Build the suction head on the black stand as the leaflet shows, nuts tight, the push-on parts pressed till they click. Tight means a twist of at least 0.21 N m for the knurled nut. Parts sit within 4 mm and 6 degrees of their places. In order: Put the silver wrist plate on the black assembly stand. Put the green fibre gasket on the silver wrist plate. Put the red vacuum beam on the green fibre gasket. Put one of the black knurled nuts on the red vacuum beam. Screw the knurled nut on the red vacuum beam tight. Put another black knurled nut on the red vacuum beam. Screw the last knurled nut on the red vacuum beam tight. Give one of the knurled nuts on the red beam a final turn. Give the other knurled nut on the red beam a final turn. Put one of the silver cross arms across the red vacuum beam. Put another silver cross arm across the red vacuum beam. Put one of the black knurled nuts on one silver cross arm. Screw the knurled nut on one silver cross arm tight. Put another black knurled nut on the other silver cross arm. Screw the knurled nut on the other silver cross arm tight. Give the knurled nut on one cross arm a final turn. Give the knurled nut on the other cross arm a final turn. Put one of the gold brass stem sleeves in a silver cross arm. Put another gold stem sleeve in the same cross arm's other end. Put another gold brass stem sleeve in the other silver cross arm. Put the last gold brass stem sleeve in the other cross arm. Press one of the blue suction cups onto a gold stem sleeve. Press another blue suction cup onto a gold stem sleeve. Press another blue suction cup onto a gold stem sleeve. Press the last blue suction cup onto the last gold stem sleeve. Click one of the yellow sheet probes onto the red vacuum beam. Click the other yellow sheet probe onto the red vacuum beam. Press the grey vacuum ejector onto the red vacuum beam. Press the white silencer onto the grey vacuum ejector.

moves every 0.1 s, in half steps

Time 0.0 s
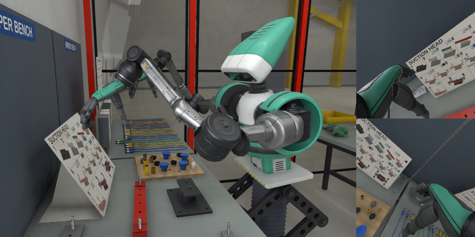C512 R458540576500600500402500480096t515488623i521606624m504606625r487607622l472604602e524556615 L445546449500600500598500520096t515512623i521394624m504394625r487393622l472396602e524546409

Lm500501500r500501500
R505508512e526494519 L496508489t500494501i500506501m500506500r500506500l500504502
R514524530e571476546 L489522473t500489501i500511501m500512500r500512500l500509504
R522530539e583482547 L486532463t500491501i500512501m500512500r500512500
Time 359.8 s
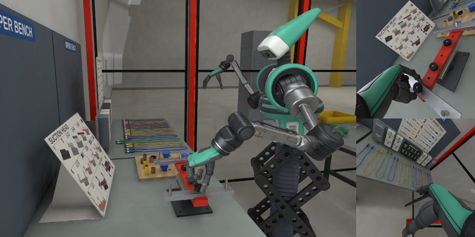C512 R561541704500600500402499519096t515488623i521606624m504606625r487607622l472604602e631560687 L516589429498600500595502469004t498466624i532438626m507456570r490458561l478460556e613561451

Lt508508500i492493500
Lt514508500i487493500
Lt514506500i487495500
Lt509500499i492502499
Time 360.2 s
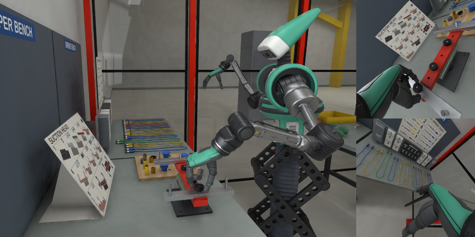C512 R561541704500600500402499519096t515488623i521606624m504606625r487607622l472604602e631560687 L516589429498600500595502469017t512475624i519430626m507456570r490458561l478460556e613561451

Lt504492499i497509499
Lt501486498i500513498
Lt498488497i501513497
Lt498489497i502513497
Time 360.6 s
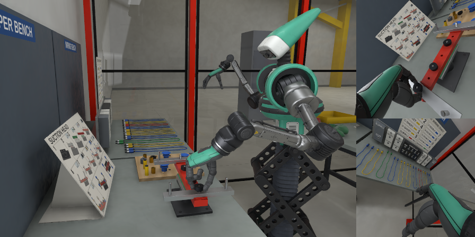C512 R561541704500600500402499519096t515488623i521606624m504606625r487607622l472604602e632560687 L515589429498600500595502469011t515471624i515434626m507456570r490458561l478460556e613561451

Lt497489497i503513497
Lt497488497i504513496
Lt497487497i505514496
Lt497486497i505514496
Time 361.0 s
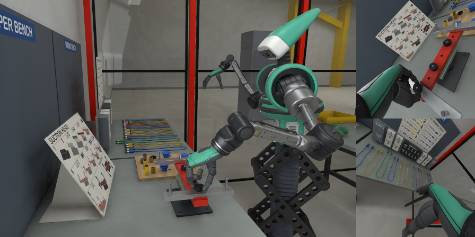C512 R561541704500600500402499519096t515488623i521606624m504606625r487607622l472604602e632560687 L515589430498600500595502469010t511470624i518434626m507456570r490458561l478460556e613561451

Lt497485498i503515497
Lt498485498i501515496
Lt500485498i499515496
Lt496498500i503504499
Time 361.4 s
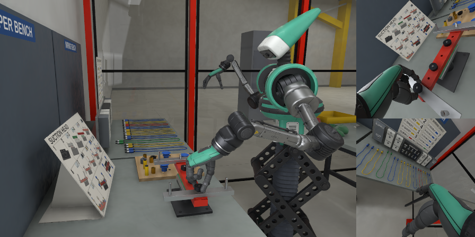C512 R561541704499600500402499519096t515488623i521606624m504606625r487607622l472604602e632560687 L516589430498600500595502469004t503465624i527438626m507456570r490458561l478460556e613561451

Lt496501500i504501500
Lt495502500i504499500
Lt499504500i501497500
Lt505507500i495494500
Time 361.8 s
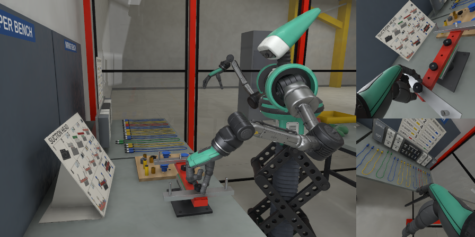C512 R561541704500600500402499519096t515488623i521606624m504606625r487607622l472604602e631560687 L515589429498600500595502469006t498467624i532437626m507456570r490458561l478460556e613561451

Lt512508500i488493500
Lt515507500i486494500
Lt511502499i490499499
L500500500t506495499i495506499
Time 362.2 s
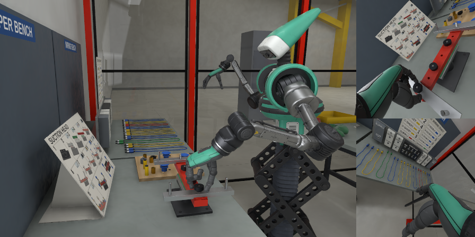C512 R561541704500600500402499519096t515488623i521606624m504606625r487607622l472604602e631560687 L516589429498600500595502469017t513475624i517430626m507456570r490458561l478460556e613561451

Lt502488498i499512498
Lt501486497i501514497
Lt498489497i502513497
Lt498489497i503513497
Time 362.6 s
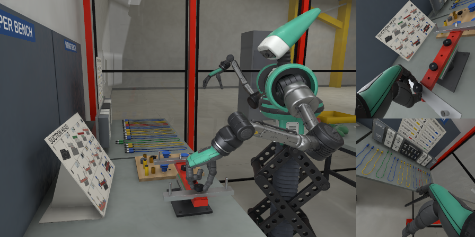C512 R561541704500600500402499519096t515488623i521606624m504606625r487607622l472604602e632560687 L515589429498600500595502469011t514470624i515434626m507456570r490458561l478460556e613561451

Lt497488497i504513496
Lt497487497i505513496
Lt496486497i504514496
Lt497485498i504515497
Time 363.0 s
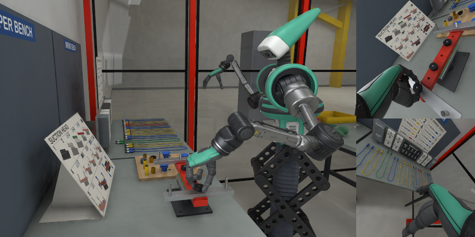C512 R561541704500600500402499519096t515488623i521606624m504606625r487607622l472604602e632560687 L515589429498600500595502469009t508469624i522435626m507456570r490458561l478460556e613561451

Lt498485498
Lt500485498i501515496
Li499515496
Lt496499500i503503500
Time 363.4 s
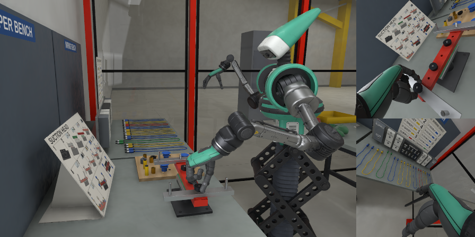C512 R561541704500600500402499519096t515488623i521606624m504606625r487607622l472604602e632560687 L516589429498600500595502469002t502464624i529439626m507456570r490458561l478460556e613561451

Lt495502500i504499500
Lt496504500i502498499
Lt502506500i497495499
Lt509508500i490493500
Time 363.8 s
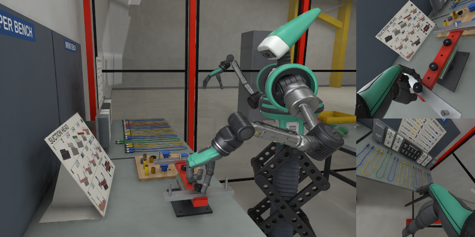C512 R561541704500600500402499519096t515488623i521606624m504606625r487607622l472604602e631560687 L516589429498600500595502469009t500469624i529435625m507456570r490458561l478460556e613561451

Lt514508500i486493500
Lt513504500i488497500
Lt508498499i493503499
Lt504491498i498510498
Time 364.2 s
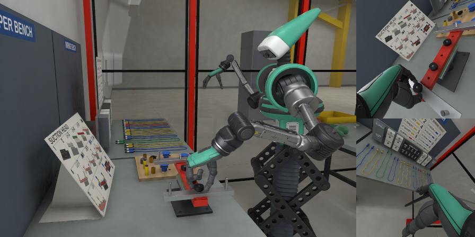C512 R561541704500600500402499519096t515488623i521606624m504606625r487607622l472604602e631560687 L515589429498600500595502469014t514473624i515431625m507456570r490458561l478460556e613561451

Lt502486497i501514497
Lt499488498i502514498
Lt498489497
Lt497488497i503513497
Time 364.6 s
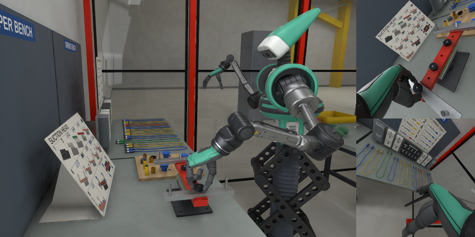C512 R561541704500600500402499519096t515488623i521606624m504606625r487607622l472604602e632560687 L515589430498600500595502469011t513471624i515433626m507456570r490458561l478460556e613561451

Li504514496
Lt496487497i505514496
Lt497485497i505515496
Lt497484498
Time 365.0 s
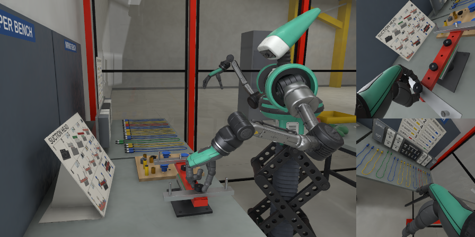C512 R561541704500600500402499519096t515488623i521606624m504606625r487607622l472604602e632560687 L515589429498600500595502469009t507469624i524435626m507456570r490458561l478460556e613561451

Lt499484498i502516496
hold
Lt497498499i503504499
Lt496501500i503501500
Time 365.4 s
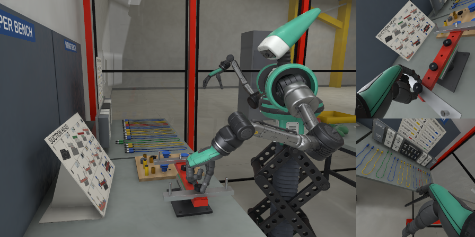C512 R561541704500600500402499519096t515488623i521606624m504606625r487607622l472604602e632560687 L515589429498600500595502469003t501465624i529438626m507456570r490458561l478460556e613561451

Lt495502500i503499500
Lt499504500i499497500
L500500500t506507500i493494500
Lt513508500i487493500
